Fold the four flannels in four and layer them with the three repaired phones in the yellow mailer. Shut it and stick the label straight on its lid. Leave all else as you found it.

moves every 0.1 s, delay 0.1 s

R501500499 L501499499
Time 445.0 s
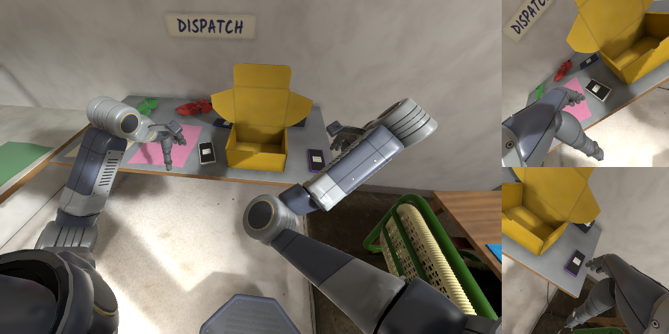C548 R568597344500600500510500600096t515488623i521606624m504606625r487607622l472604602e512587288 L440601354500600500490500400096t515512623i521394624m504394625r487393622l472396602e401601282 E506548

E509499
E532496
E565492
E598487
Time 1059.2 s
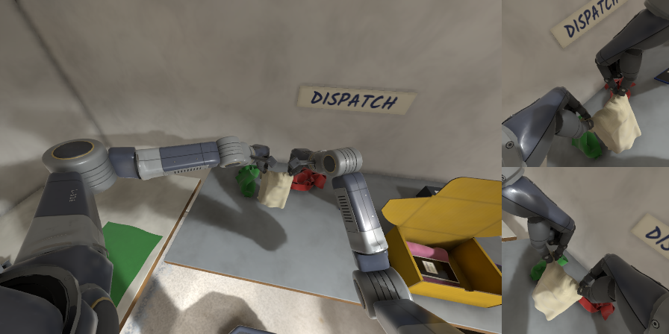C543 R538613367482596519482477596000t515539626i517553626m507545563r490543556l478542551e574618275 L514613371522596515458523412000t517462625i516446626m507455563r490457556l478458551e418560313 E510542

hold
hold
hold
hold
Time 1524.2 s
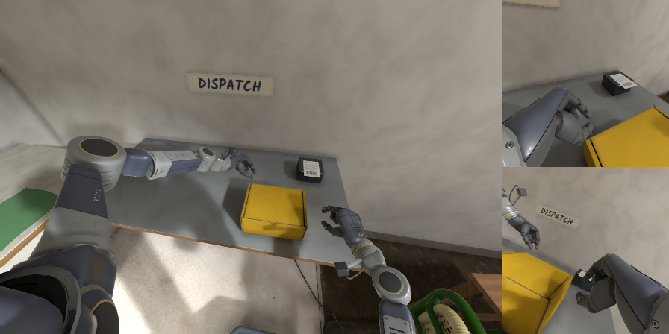C542 R566633334470568567506431573013t515527624i515567625m506544575r490540566l479539560e558634211 L501635387561578487471507404000t514466621i519447624m506456572r490460564l478460557e420559315 E510542

R514505522505500502500 L492491495503504503500m500500497r500500497
R514507525504500501500 L494493494504504503500t501499501i498501501m500500497r500500497l501499498
R513508528504499501500 L495493494504504502500t501506503i498495503m500500497l500500498
R512509531504499501500 L496494494504504502500i498495502m500500497r499499498l500500498
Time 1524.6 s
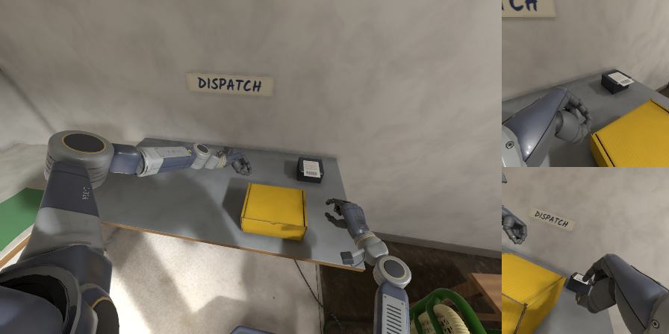C543 R572636344468563571507427568014t515527624i515567625m506544574r490540566l478539560e553636226 L498631384557581488465510407000t514461621i519451624m506456567r491459560l479459554e417555313 E510542

R512509532504500501500 L496495494504504503500i499497501m500500499l500500499
R511510532504500502500 L496495493503504503500t500496499i500505498m500500501r499499500l500500501
R509510531504500502500 L496494493503504503500t501488496i502512495m500500501r500499500l500500501
R508509530503500501500 L497495492504504503500t501486495i502513494m500499499r500499499l500500499
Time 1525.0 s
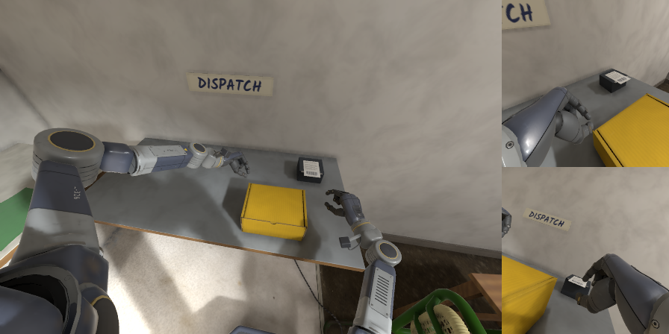C543 R576639357466558574508423564014t515527624i515567625m506544574r490540566l478539560e551635240 L496630383553584489460514409000t515465623i518448625m506456566r490459559l479459553e416553311 E510542

R506508529503500501500 L497495492504504503500t501491497i501507496m500500497r500499497l500499498
R503508528 L497495492504504503500t500502501i498498501m500500497
R501509528502501500500 L497496492504504503500t500504501i497496501m500500499r500499499
R499509528 L498497492503504503500i498497501m500500501r500500501l501501501
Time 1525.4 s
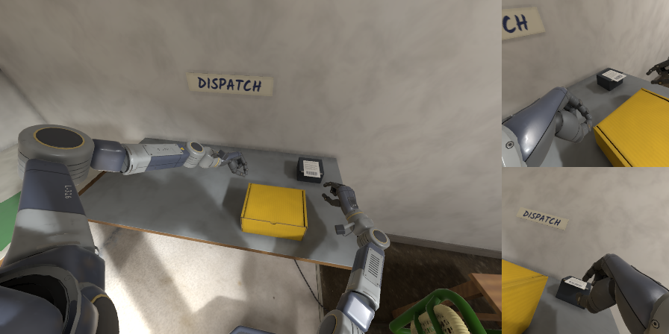C543 R578643371465554576509421560014t515527624i515567625m506544574r490540566l478539560e551631255 L494628380549587491454517413000t515461622i519451623m506456564r490458557l478458552e413551310 E510542

R498509527502500500500 L498497492503503502500t501500500i499500500m500500503r500501503l501501502
R497509525 L498497492503503502500t501492498i501507497
R496508523501501500500 L498497492503503502500t502487496i502512495m500500501r499500500l501500500
R496507520501501500500 L499498493503503502500m500499498r500499498l500499498
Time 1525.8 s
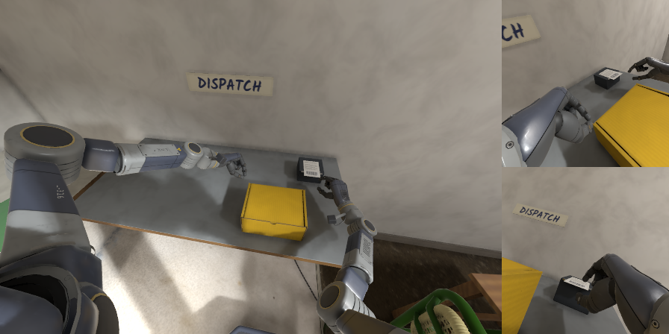C543 R577648384465552578509419558014t515527624i515567625m506544574r490540566l478539560e554625268 L493627377545589493449519416000t515462622i517450624m506456566r490458559l479459554e411549308 E510542

R496505516501500500500 L500499494502503502500t500497499i500503499m500500497
R497503512 L500499495502502502500t500504501i499497501m500500497r500499498l500499498
R498502507 L500499496m500500501r499500500l501500500
Lm500500502r500501502l501501502
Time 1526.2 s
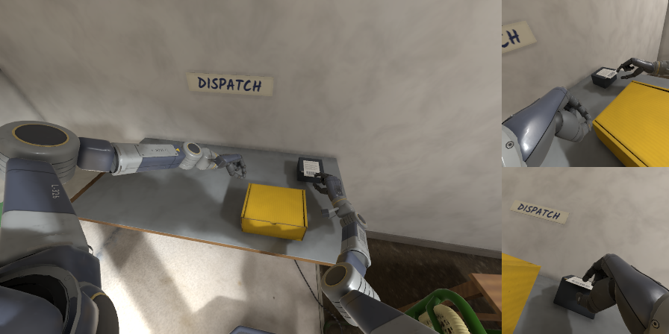C543 R575650392465551579510418557014t515527624i515567625m506544574r490540566l478539560e558620276 L493627374542591494445520419000t515462622i518450624m506456564r490457557l478458552e410548307 E510542

Lt500496499i500504499m500500504r500501503
Lt501489496i501511495m500500501r500500501
Lt502487496i502513495m500500499r500499499l500500499
Lt501491497i501508496m500500497r500499497l500500498
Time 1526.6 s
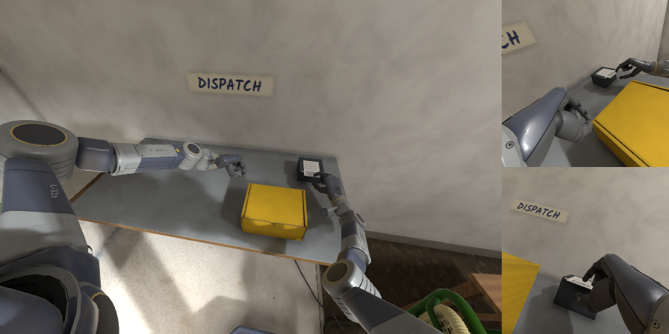C543 R575651392465551579510418557014t515527624i515567625m506544574r490540566l478539560e558619276 L493627374542591495445521419000t515461622i519451624m506456565r490458558l478459553e410548307 E510542

Lt500501501i499499501
Lt500503501i498497501l500499499
Lt500503501m500500501r500500501l500500501
Lt500503501i500497501m500501511r500502510l501502508
R500499498 Lt500500501i500499501
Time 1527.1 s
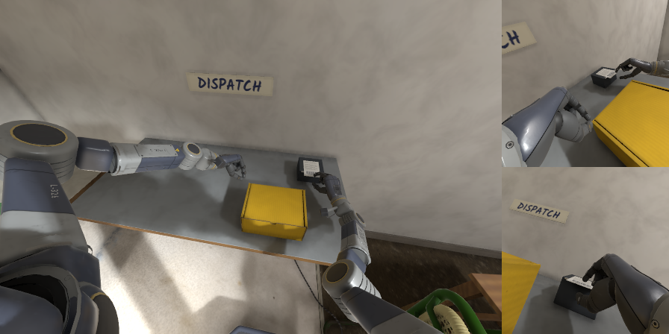C543 R575651392465551579510418557014t515527624i515567625m506544574r490540566l478539560e558619276 L493627374542591495445521419000t515464623i517448625m507456566r490458559l478460554e410548307 E510542

Lt500499501
Li500501500r500500502l500500502
R500498501 Lt500497500i500501500
R500499504 Lt500496500i500501500
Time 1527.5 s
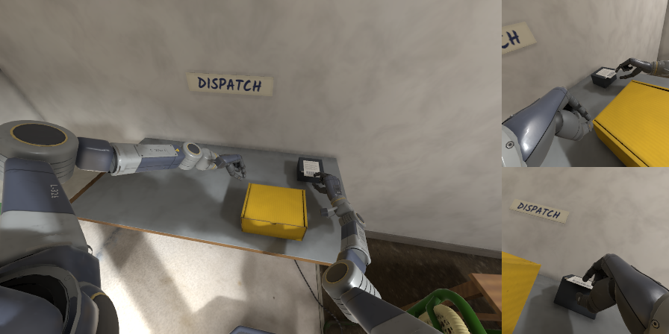C543 R575651392465551579510418557014t515527624i515567625m506544574r490540566l478539560e558619276 L493627374542591495445521419000t515463624i517448626m507457575r490459566l479461560e410548307 E510542

R500499506
R501499507 Lt500496500
R500499508 Lt500498500i500504499
R500499508 Lt501492497i501511496m500500498r500500498l500500498
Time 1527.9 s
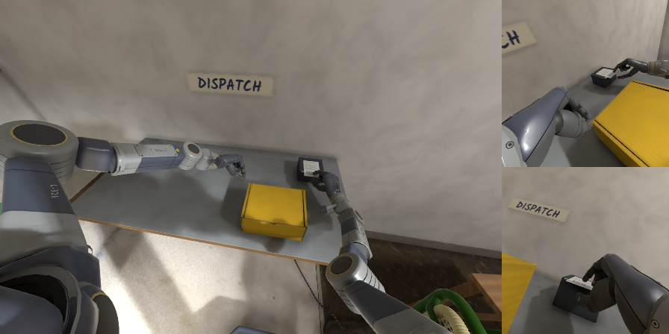C543 R575651396465551579510418557014t515527624i515567625m506544574r490540566l478539560e561616280 L493627374542591495445521419000t515460625i517447626m507457575r490459566l479461560e410548307 E510542

R500499508 Lt502485494i503518493m500500497r500500497l501500497
R501499507 Lt501491497i502510497m500500497r500500497
R500498506 Lt501496499i501504499m500500497r500500497l501499497
R499497503 Lt501497499m500500497r500500497
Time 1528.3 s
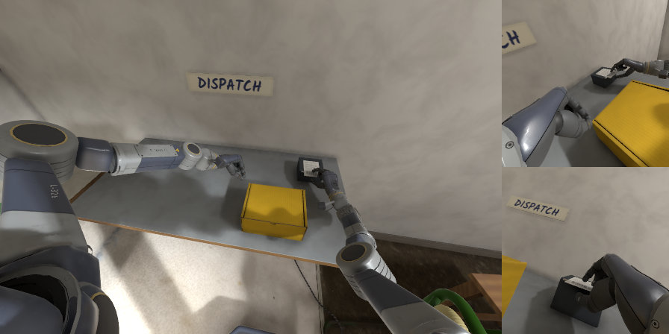C543 R575651400465551579510418557014t515527624i515567625m506544574r490540566l478539560e568610285 L493627374542591495445521419000t514460624i517450625m507457571r490460563l479461556e410548307 E510542

R499497500 Li501503499m500500497r500500497
Lm500500497r500499498l500499499
R500497498 Lm500499498
hold
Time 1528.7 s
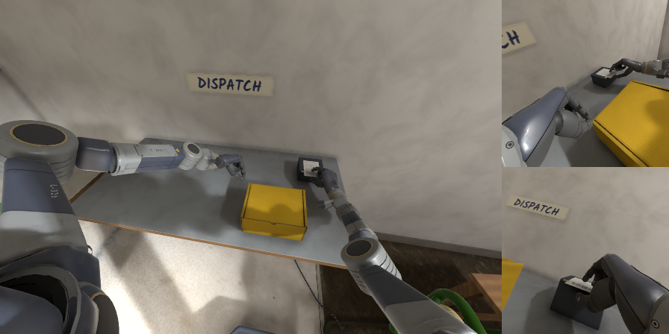C543 R575651401465551579510418557014t515527624i515567625m506544574r490540566l478539560e569609285 L493627374542591495445521419000t515460624i518449626m507456568r490459560l479460555e410548307 E510542

R500498498
Lm500500501
Rt500505500i500496500
Lt500497499
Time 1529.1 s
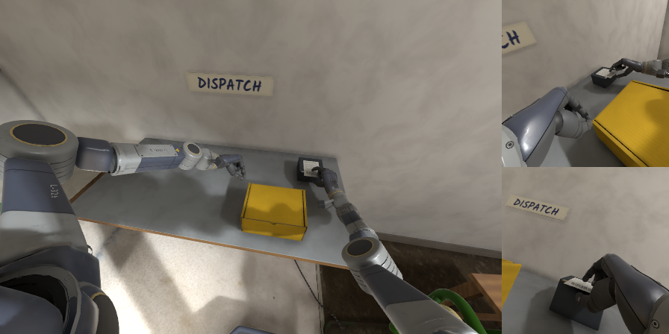C543 R575651401465551579510418557013t515527624i515567625m506544574r490540566l478539560e569609285 L493627374542591495445521419000t515460624i518449626m507456568r490459560l479459554e410548307 E510542

Ri500496500
Rt500504500i501496500
Rt500503500i501496500
Rt500504500i501496500
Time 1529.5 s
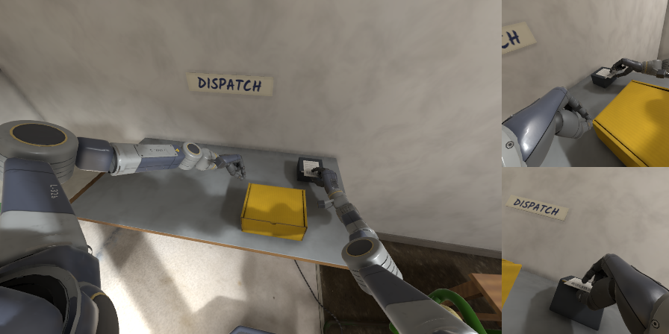C543 R575651401465551579510418557005t515532624i516562625m506543574r490540566l478539560e569609285 L493627374542591495445521419000t514460624i518449626m507456568r490459560l479459554e410548307 E510542

Rt500504500i500496500
Rt500504500i500496500
Rt500504500i500496500
Rt499504500i500495500
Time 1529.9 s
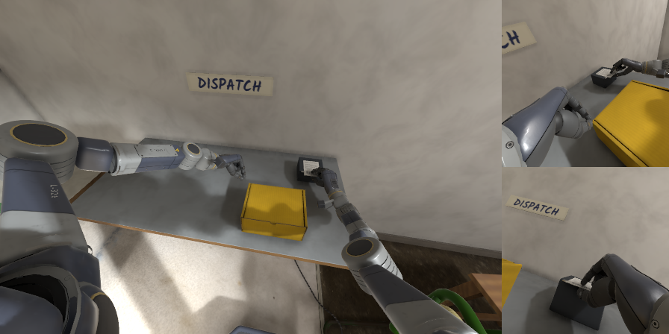C543 R575651401465551579510418557000t515537624i516557625m506543574r490540566l478539560e569609285 L493627374542591495445521419000t514460624i518449626m507456568r490459560l479459554e410548307 E510542

Rt499504500i500495500
Rt500504500i500498500
Rt501502499i501496499 Li500503499
Rt501507497i501491496m500500498r500501498l501500498
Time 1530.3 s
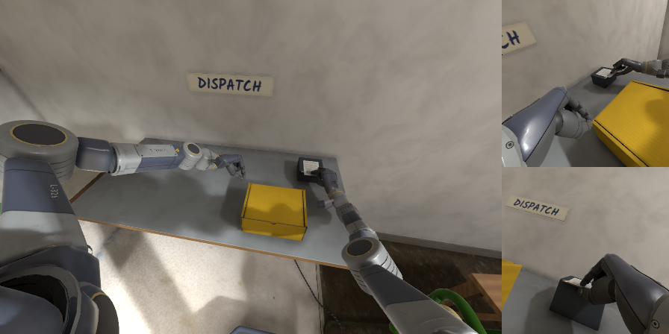C543 R575651401465551579510418557000t515539625i516555626m506543574r490540566l478539560e569609286 L493627374542591495445521419000t514460624i518449626m507456568r490459560l479459554e410548307 E510542

Rt502512495i503486494m500500497r500500497
Rt502513495i503485494m500500497r500500497l501500497
Rm500500497r500500497l501500497
Rt501511496m500500497r500500497
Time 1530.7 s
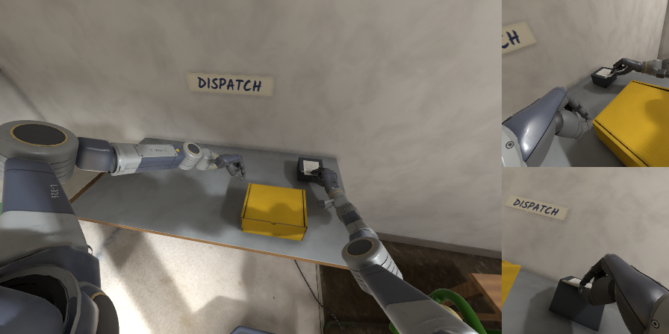C543 R575650401465551579510418557000t516541623i518554626m506543571r490540563l479539557e569609285 L493627374542591495445521419000t514460624i517449626m507456568r490459560l479459554e410548307 E510542

Rm500500497r500500497l501500498
Rm500500497r500500497l500500498
R499499497500500500500m500500497l500500498
Rm500500497r500500497l500500498
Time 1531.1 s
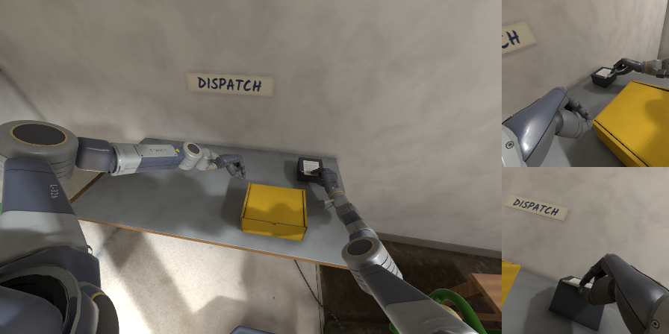C543 R575650401465551579510418557000t516541624i518554626m506544568r491540560l479539554e569609285 L493627374542591495445521419000t514460624i517449626m507456568r490459560l479459554e410548307 E510542

hold
Rm500500497r499501498l500501498
hold
R499498498
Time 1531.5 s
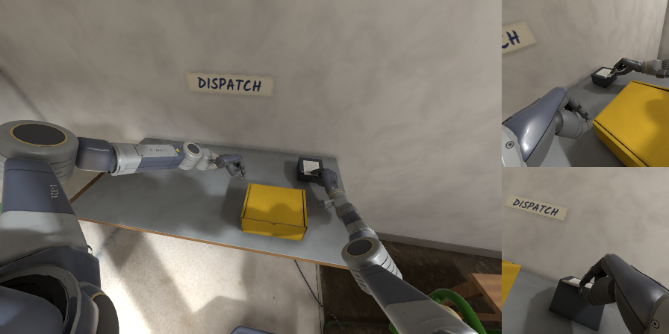C543 R575650401465550579510418557000t516541624i518554626m506544564r490541557l479540552e569609285 L493627374542591495445521419000t514460624i517449626m507456568r490459560l479459554e410548307 E510542

R500496499m500501499r500501499l500501499
R500494500 Lt501498498
R500492500
R500492500t501511496m500501500r500502499l500501500
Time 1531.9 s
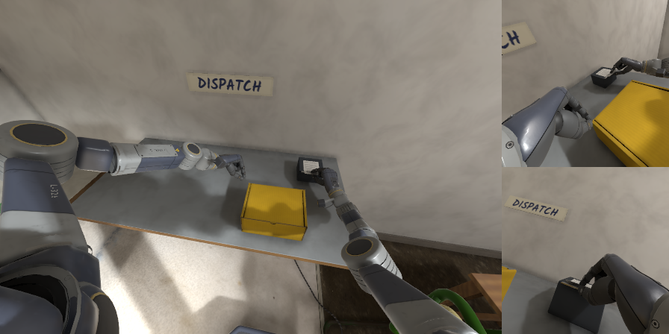C543 R575649402465551579510418557000t516541624i518552625m506544563r490541557l478541551e569608286 L492627374542591495445521419000t515461624i517449626m507456568r490459560l479459554e410548307 E510542

R500492500
R500491500
R500491499
R499493499
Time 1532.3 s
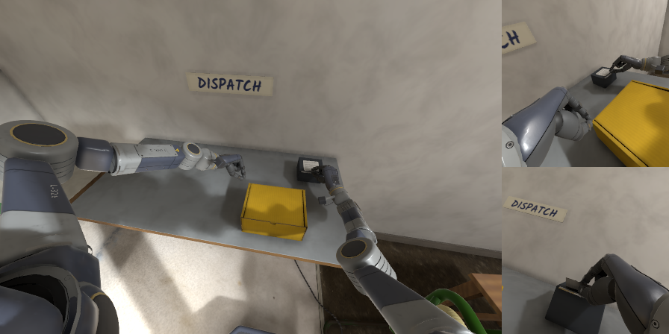C543 R575646403465551579510418557000t517542623i518552625m506545563r490543556l478542551e565610285 L493627374542591495445521419000t515461623i517449625m507456568r490459560l479459554e410548307 E510542

hold
Lt500496500
hold
hold
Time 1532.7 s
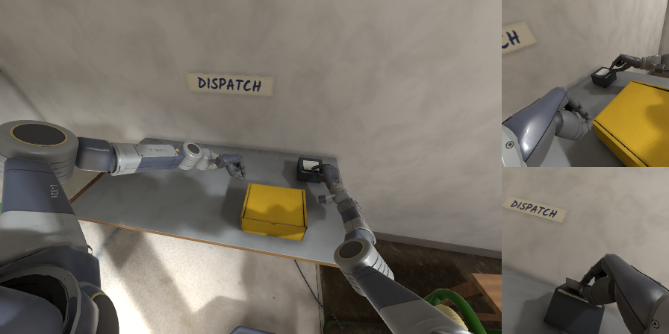C543 R575645403465551579510418557000t516542623i518552625m506545563r490543556l478542551e565610285 L492627374542591495445521419000t514461624i517449625m507456568r490459560l479459554e410548307 E510542

R500497498
R500495499
R500493501
R500491501
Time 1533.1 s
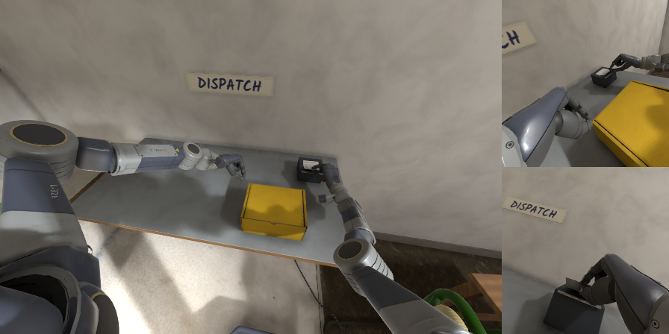C543 R575644403465551579510418557000t516542623i518552625m506545563r490543556l478542551e565610285 L493627374542591495445521419000t514460624i517449625m507456568r490459560l479459554e410548307 E510542

R500489501
R500489502
R501488502
R501488502
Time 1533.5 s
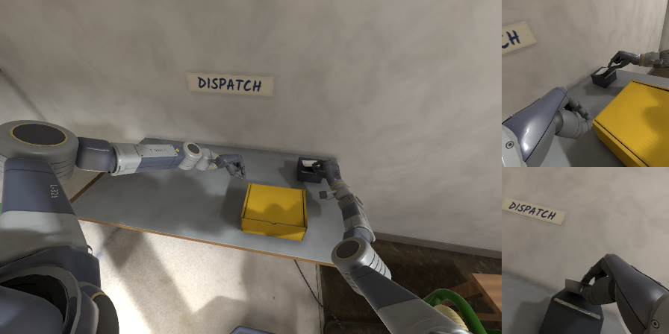C543 R576640405465551579510418557000t517542623i518552625m506545563r490543556l478542551e563610286 L493627374542591495445521419000t514460624i517449625m507456568r490459560l479459554e410548307 E510542

R501488502
R501488502
R501488502
R501489502
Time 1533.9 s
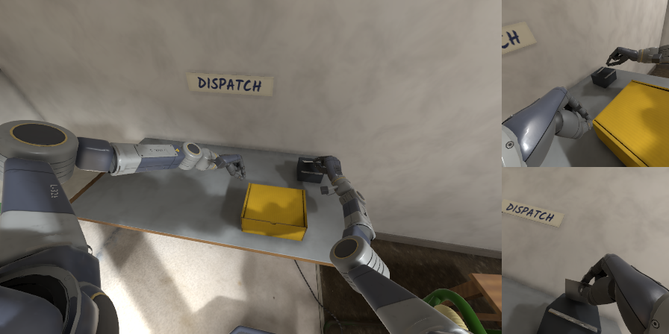C543 R576636406465551579510418557000t517542623i518552625m506545563r490543556l478542551e563609286 L493627374542591495445521419000t514460624i517449625m507456568r490459560l479459554e410548307 E510542

R501489501
R500488499
R499488498t502510496
R500488498
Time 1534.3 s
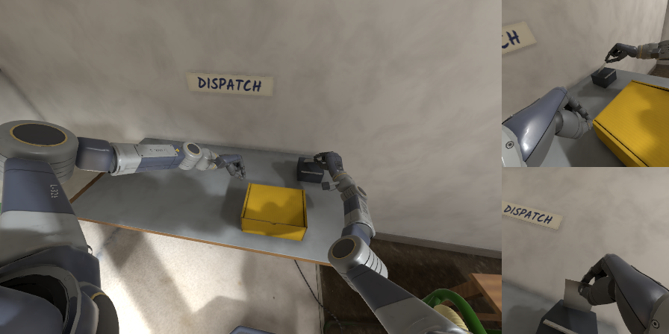C543 R576631407465551579510418557000t517542623i518552625m506545563r490543556l478542551e561609286 L493627374542591495445521419000t514460624i517449625m507456568r490459560l479459554e410548307 E510542

R500488498
R499489498 Lt501497499
R499490497
R499490497
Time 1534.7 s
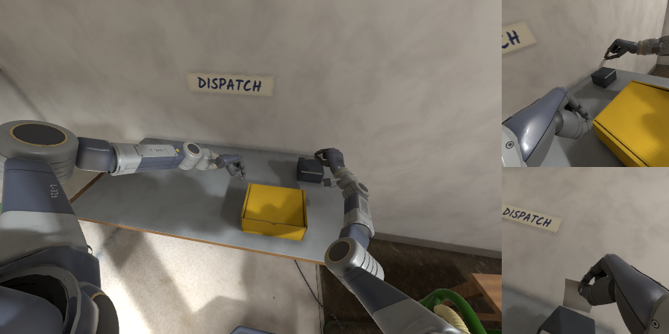C543 R576627407465551579510418557000t517542623i518552625m506545563r490543556l478542551e560610286 L493627374542591495445521419000t514460624i517449625m507456568r490459560l479459554e410548307 E510542

R499492497
R499494497
R500496498
hold
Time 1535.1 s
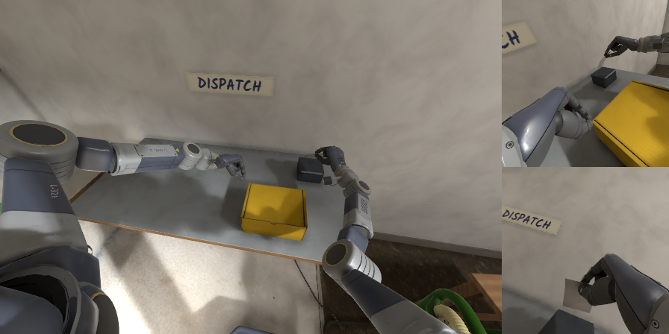C543 R575624407465551579510418557000t517542623i518552625m506545563r490543556l478542551e558611285 L493627374542591495445521419000t515461624i517449625m507456568r490459560l479459554e410548307 E510542

hold
hold
Re499496504
Re495492507
Re493490509
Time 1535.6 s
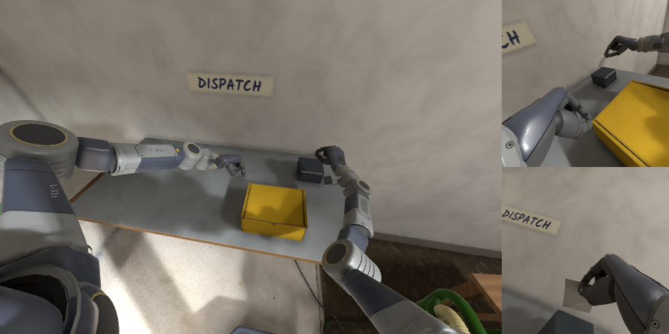C543 R576624407465551579510418557000t517542623i518552625m506545563r490543556l478542551e558611285 L493627374542591495445521419000t515461624i517449625m507456568r490459560l479459554e410548307 E510542

Re493489509
Re493489509
Re494488509
Re495487509
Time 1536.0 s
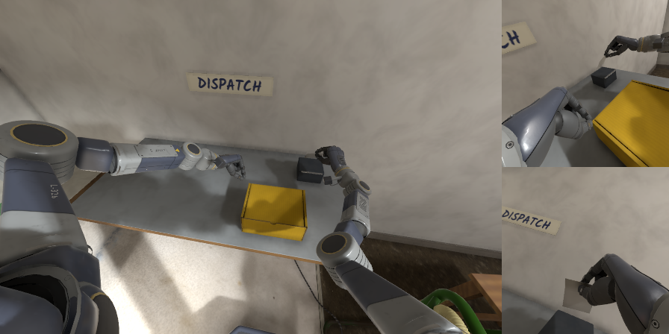C543 R575624407465551579510418557000t517542623i518552625m506545563r490543556l478542551e553606289 L493627374542591495445521419000t515461624i517449625m507456568r490459560l479459554e410548307 E510542

Re496486510 Lt500498499
Re497486509
R500499498e498487508
R498498495e494493504
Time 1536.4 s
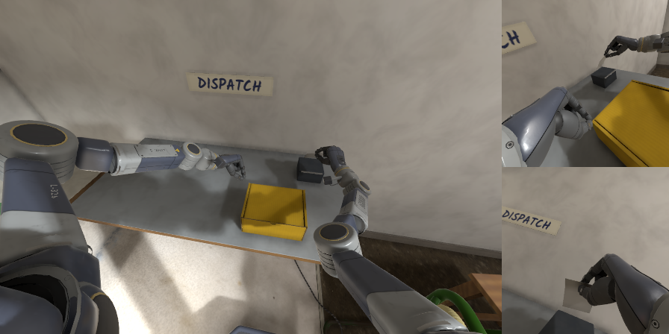C543 R575624407465550579510418557000t517542623i518552625m506545563r490543556l478542551e550600292 L493627374542591495445521419000t514461624i517449625m507456568r490459560l479459554e410548307 E510542

R495496491e489500499
R492494486e482505495
R489493482500501501500
R486492479
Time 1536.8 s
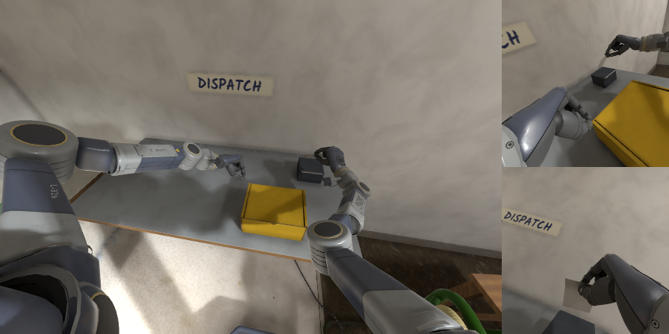C543 R573622403465551579510418557000t517542623i518552625m506545563r490543556l478542551e545601291 L493627374542591495445521419000t514461624i517449625m507456568r490459560l479459554e410548307 E510542

R484491477500501501500 Lt500497499
R483491476
R482492476501500502500 Lt501497499
R482494476
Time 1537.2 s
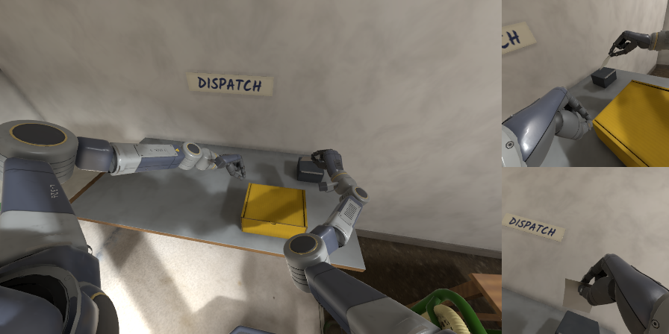C543 R566619394466551579512419557000t517542623i518552625m506545563r490543556l478542551e532605284 L493626374542591495445521419000t514461624i517449625m507456568r490459560l479459554e410547307 E510542

R481497475500501501500e476505481
R481498476500501501500
R480499476500501501500
R480500476
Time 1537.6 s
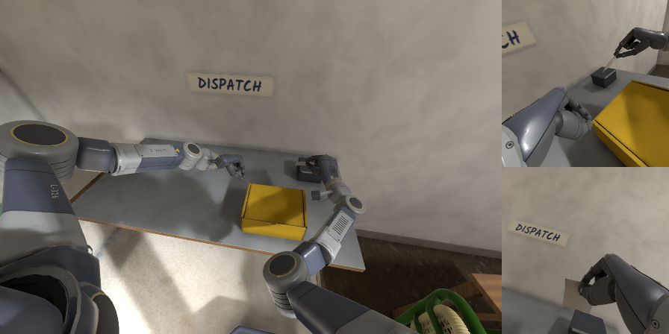C543 R558618384466549580514419556000t517542623i518552625m506545563r490543556l478542551e521609275 L493627374542591495445521419000t515461624i517449625m507456568r490459560l479459554e410548307 E510542

R479500476500500501500
R479500476500500502500e481503475
R479500476500501502500e481501475
R478500476e482500473
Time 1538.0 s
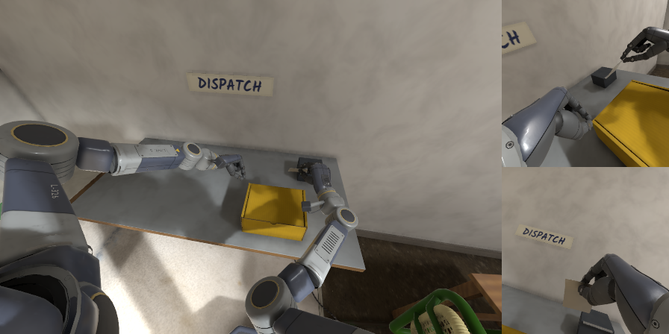C543 R548618372466549580517419556000t517542623i518552625m506545563r490543556l478542551e510612260 L493627374542591495445521419000t515461624i517449625m507456568r490459560l479459554e410548307 E510542

R477501477501501501500e483500473
R478501478e484498473
R478501478500500501500
R479502480500500502500
